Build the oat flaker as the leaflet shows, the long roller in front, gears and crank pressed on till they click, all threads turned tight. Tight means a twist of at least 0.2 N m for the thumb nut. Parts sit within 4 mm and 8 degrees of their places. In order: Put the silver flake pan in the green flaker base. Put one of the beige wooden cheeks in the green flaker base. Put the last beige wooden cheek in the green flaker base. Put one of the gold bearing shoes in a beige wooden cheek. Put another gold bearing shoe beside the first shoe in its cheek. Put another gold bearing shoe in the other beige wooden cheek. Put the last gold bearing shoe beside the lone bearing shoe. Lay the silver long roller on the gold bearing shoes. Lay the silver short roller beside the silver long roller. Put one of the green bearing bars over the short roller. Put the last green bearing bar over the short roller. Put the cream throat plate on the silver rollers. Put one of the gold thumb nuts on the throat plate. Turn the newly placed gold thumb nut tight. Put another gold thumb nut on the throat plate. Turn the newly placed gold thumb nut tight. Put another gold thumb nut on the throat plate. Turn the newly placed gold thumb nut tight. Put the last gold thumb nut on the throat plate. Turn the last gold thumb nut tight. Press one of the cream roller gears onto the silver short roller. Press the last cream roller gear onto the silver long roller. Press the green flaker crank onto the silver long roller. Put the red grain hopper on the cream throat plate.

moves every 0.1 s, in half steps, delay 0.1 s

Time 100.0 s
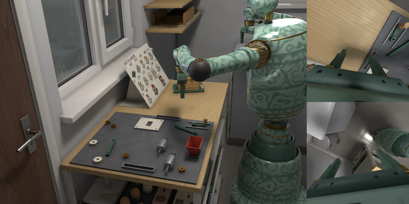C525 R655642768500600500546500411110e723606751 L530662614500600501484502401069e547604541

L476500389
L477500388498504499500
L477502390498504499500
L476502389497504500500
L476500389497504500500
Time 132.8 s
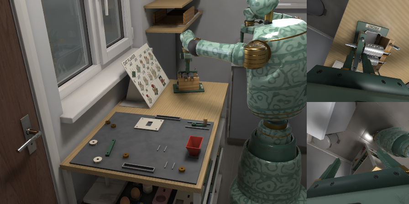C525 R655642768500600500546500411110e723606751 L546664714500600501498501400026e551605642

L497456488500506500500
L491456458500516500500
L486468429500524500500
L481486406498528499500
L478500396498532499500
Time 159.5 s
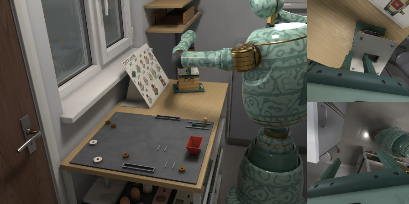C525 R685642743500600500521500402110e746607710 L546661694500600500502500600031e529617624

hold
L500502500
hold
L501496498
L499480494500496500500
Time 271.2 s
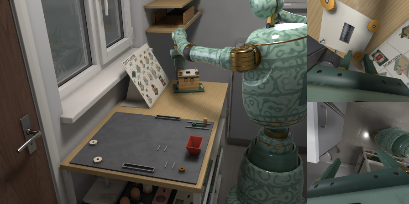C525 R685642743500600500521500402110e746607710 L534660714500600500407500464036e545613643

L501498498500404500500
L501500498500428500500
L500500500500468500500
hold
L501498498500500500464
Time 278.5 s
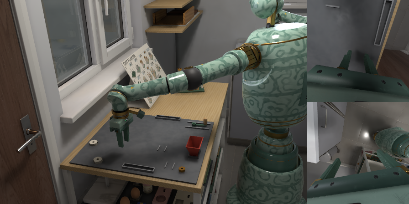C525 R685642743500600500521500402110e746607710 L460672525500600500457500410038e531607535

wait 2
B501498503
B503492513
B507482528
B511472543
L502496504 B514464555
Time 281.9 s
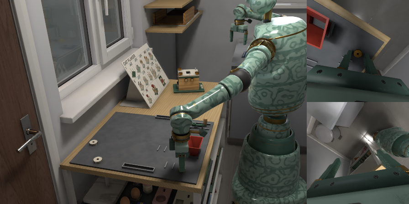C525 R642642782500600500557500418110e711607774 L518684495500600500495500400038e577611532

L500512500
hold
hold
L501498498500500500462
hold
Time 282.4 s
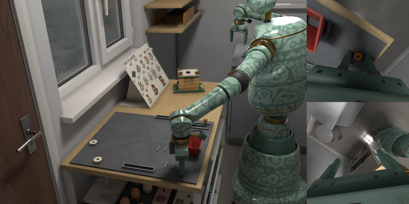C525 R642642782500600500557500418110e711607774 L518687495500600500495500400038e576612533

hold
hold
L502496501
L500476503
L497458510
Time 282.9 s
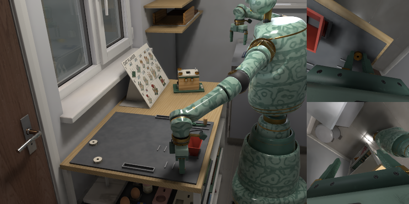C525 R642642782500600500557500418110e711607774 L518686495500600500495500400024e577612532

L493456542
L488464576
L483472595
L482480604
L483484610503498500500
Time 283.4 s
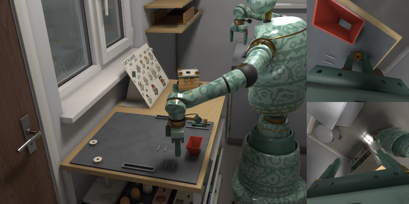C525 R642642782500600500557500418110e711607774 L515676512500600499495499400024e583604529

L485486609
L490486610
L491486611
L494486611
L498484609
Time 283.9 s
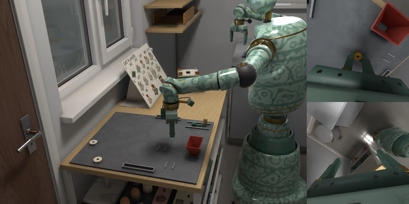C525 R642642782500600500557500418110e711607774 L511672542500600499496499400024e582604529

L503484610
L505484609
L509486607
L514486608
L517484608e464516528
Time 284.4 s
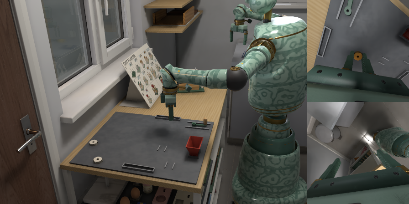C525 R642642782500600500557500418110e711607774 L513668572500600500496500400024e575609533

L519482607
L522482607501498498500
L527486603
L532484604
L533484602
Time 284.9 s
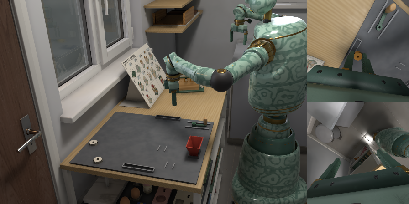C525 R642642782500600500557500418110e711607774 L519664602501600500497500400024e564614543

L535484604
L537484600
L539484602
L537484603
L537482603
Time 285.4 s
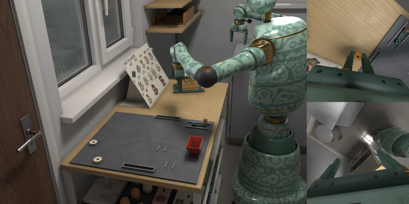C525 R642642782500600500557500418110e711607774 L529660630501600500497500400024e551616560

L537482600
L537484600502498501500
L539484602e477494593
L539484602e484492598
L537484600e491488598
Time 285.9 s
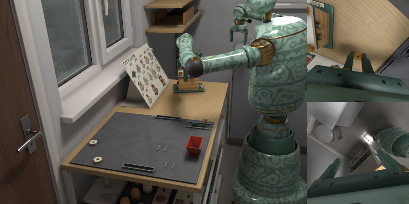C525 R642642782500600500557500418110e711607774 L539656658500600500498500400024e542613585

L537482600e497486600
L539484602e504484601
L536484602e511484601
L537484600e520486600
L537484600e528486599
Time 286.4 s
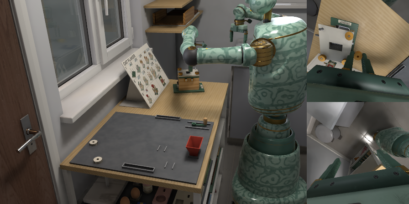C525 R642642782500600500557500418110e711607774 L549651687501600499498499400024e542609613

L535484599502500501500e537488598
L535490599e543494595
L533502590e546502585
L519518557
L508530523
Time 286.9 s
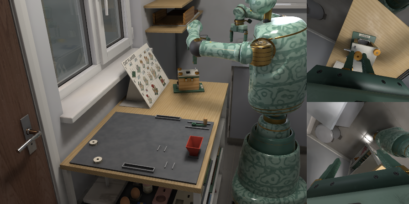C525 R642642782500600500557500418110e711607774 L558650712501600499498499400024e553606640

L500522503
L498508499
hold
hold
hold
hold
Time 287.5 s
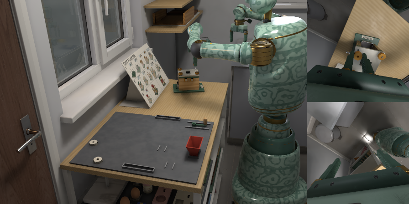C525 R642642782500600500557500418110e711607774 L558654714500600500498500400024e555609642

hold
hold
L500498497
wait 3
L503502500
L503506500
L503508500
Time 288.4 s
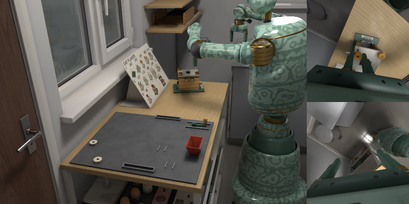C525 R642642782500600500557500418110e711607774 L558654714500600500498500400024e555609642

L503508500
L504510498502500501500
L504510498
L501510498
L500510500
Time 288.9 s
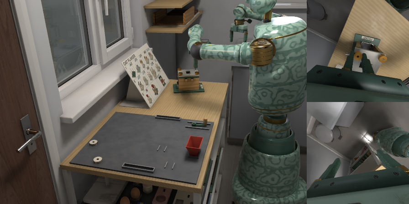C525 R642642782500600500557500418110e711607774 L559657714500600501498501400024e554611642

L501496498
hold
hold
L500500500
hold
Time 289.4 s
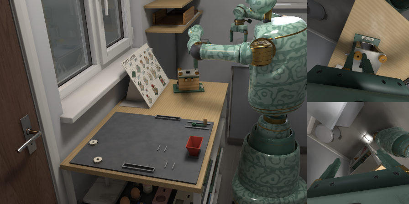C525 R642642782500600500557500418110e711607774 L559657713500600501498501400024e554611642

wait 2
L500498500
hold
L500502500
L500508500
L501510498
L501510498
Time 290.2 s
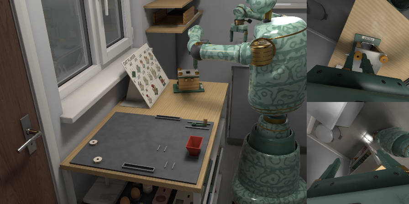C525 R642642782500600500557500418110e711607774 L559658714500600501498501400024e555612642

L500510500
L500506500
L500498500
hold
hold
hold
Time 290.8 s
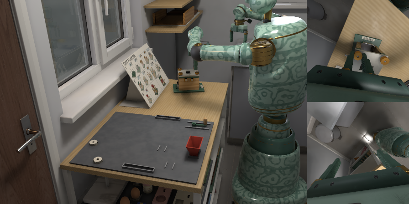C525 R642642782500600500557500418110e711607774 L559660714500600500498500400023e555613642

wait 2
L500498500500544500500
L500498500501586498500
L500498500501600498500
L501498498500602500500e509528504
L501498498502602501500
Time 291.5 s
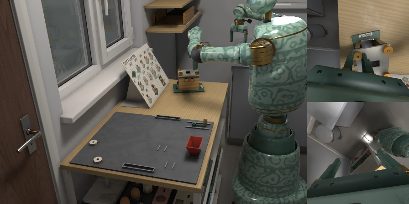C525 R642642782500600500557500418110e711607774 L559660714501600500449501414023e555616642

L503498500501604498500
L501498498500602500500e511526508
L501498498500602500500
L501498498501602498500
L501498498503602500500
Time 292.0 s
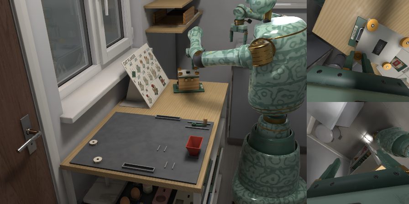C525 R642642782500600500557500418110e711607774 L559660714500600500400500495023e558623644

L501498498501604498500e502504501
L501498498500602500500
L500498500502600501500e500496500
L500498500500602500500
L500498500502604501500e500498500
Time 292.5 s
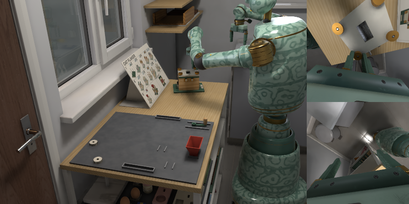C525 R642642782500600500557500418110e711607774 L559660714501600500440500580023e559625644

L500498500502602501500e496496499
L500498500500602500500e498498499
L500498500500602500500e500500497
L500498500503602500500e498498499
L500498500503602500500
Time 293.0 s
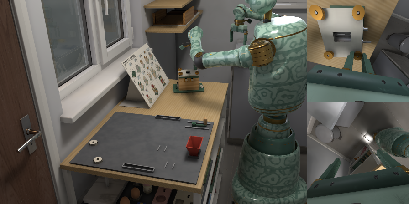C525 R642642782500600500557500418110e711607774 L559660714500600500533500594023e559625644

L500498500502602501500e500502500
L500498500502604501500e498498499
L500498500501602498500e500498500
L500498500501594498513e496494499
L500498500500560500500
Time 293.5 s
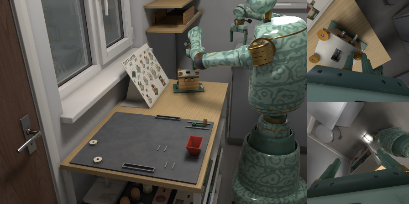C525 R642642782500600500557500418110e711607774 L559660714500600500597500525023e559625644

L501500498500520500500
L503498500
L501498498500492500500
L500498500500454500500
L500500500500412500500
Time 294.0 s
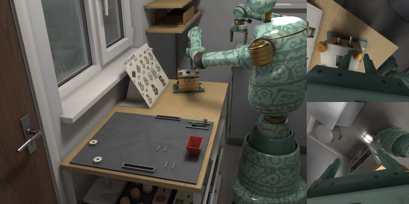C525 R642642782500600500557500418110e711607774 L559660714500600500600500506036e558624644

L501500498500394500500
L500498497500390500500
L500498500500390500500
L500498500498390499500
L498498499498390499500
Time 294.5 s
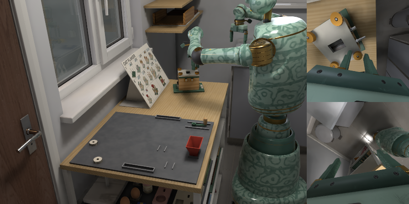C525 R642642782500600500557500418110e711607774 L559660714500600501557499582036e556617642

L500498497500390500500
L501498498499392502500
L500500500500392500500
L500500500500392500500
L501498498498390499500
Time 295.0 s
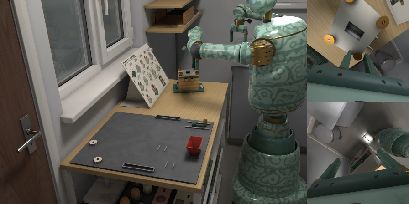C525 R642642782500600500557500418110e711607774 L559660714500600501458499591036e554609642

L501498498498390499500
L500498500500392500500
L500498500500392500500
L501498498500392500500
L501498498500392500500
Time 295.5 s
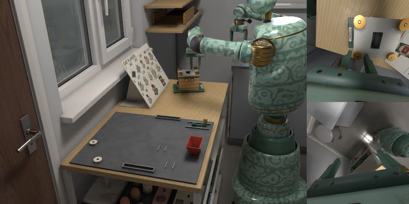C525 R642642782500600500557500418110e711607774 L559660714500600500400500509036e554601642

L500498500500392500500
L500498500500392500500
L501498498500392500500
L501498498500392500500
L500498500501398498500
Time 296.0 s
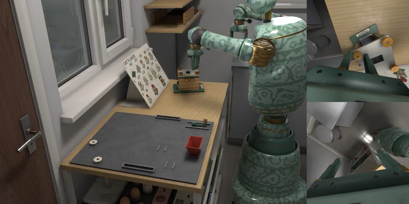C525 R642642782500600500557500418110e711607774 L559660714500600500442500419036e556592643

L500498500501438498500
L500498500500478500500
hold
L501500498500502500464
hold
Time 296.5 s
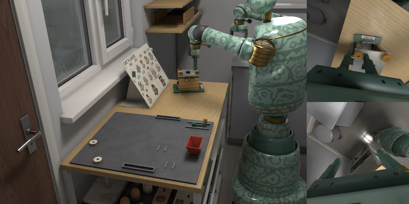C525 R642642782500600500557500418110e711607774 L559660714500600500487500401036e558589643

hold
hold
hold
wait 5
L503498500500546500500
L503498500500592500500
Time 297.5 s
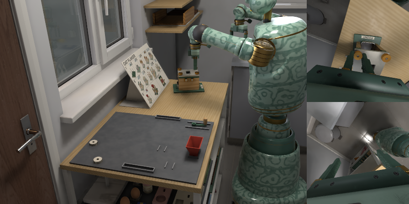C525 R642642782500600500557500418110e711607774 L559660714500600500482500402024e557589643

L503498500501608498500
L503498500501610498500
L501500498501610498500e492530494
L501500498501608498500
L501500498500608500500
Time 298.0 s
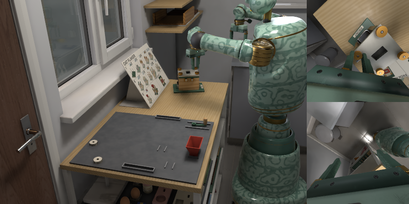C525 R642642782500600500557500418110e711607774 L559660714500600500403500475024e555599642

L501500498500608500500
L501500498501608498500
L501500498501608498500
L501500498500608500500
L501500498500608500500
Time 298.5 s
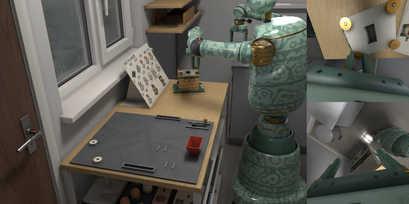C525 R642642782500600500557500418110e711607774 L559660714500600500423500563024e554606642

L500500500501608498500
L500500500501608498500
L500500500503610500500
L500500500502610501500
L500500500502608501500
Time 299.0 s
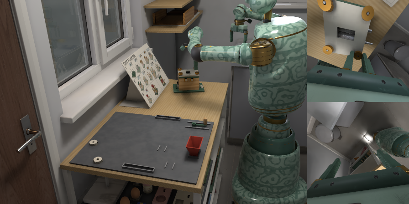C525 R642642782500600500557500418110e711607774 L559660714501600500515500599024e555614642

L500500500503610500500
L500500500503610500500
L500500503503608500500
L500500503501608498500
L500500503501600498512
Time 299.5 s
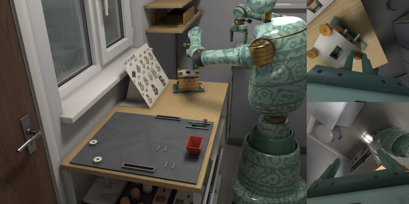C525 R642642782500600500557500418110e711607774 L559660713500600500593500536024e557621643

L503500502503562500500
L503500502
hold
L501498498500492500500
L500498500500454500500
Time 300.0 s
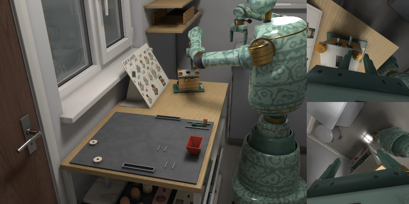C525 R642642782500600500557500418110e711607774 L559660714500600500600500499036e559624644

L500498500500412500500
L501500498500394500500
L501498498500390500500e491478496
L500498500498392499500
L500498500498390499500
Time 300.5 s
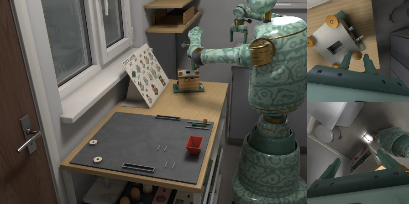C525 R642642782500600500557500418110e711607774 L559660714500600500565500576036e556619643

L498498499500392500500
L500498497500392500500
L501498498500390500500
L500498500500392500500
L500498500500392500500
